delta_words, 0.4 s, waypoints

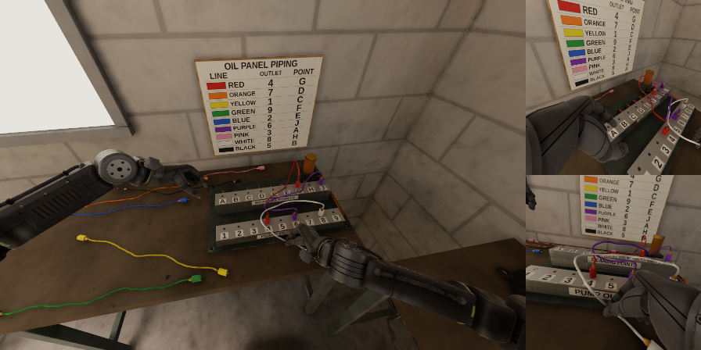R 77 529 287, -56 82 13, 8 -10 99, 0, tips 13 36 105, 13 46 106, 5 38 53, -9 36 47, -18 35 43. L -174 392 372, 63 75 -21, -20 -10 -97, 17, tips 13 -19 105, 13 -60 105, 5 -37 63, -9 -33 56, -18 -33 50. Base. Head 0 42. Camera 571, 0 67 74, 100 0 0

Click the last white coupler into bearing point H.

R left 5 down 5 near 1 tipaway 2 open 1t502520492i504481492m500500500r500499499l500500500 L right 0 close 1t500500500i500500500m500500500r500500500l501500499 B500500500
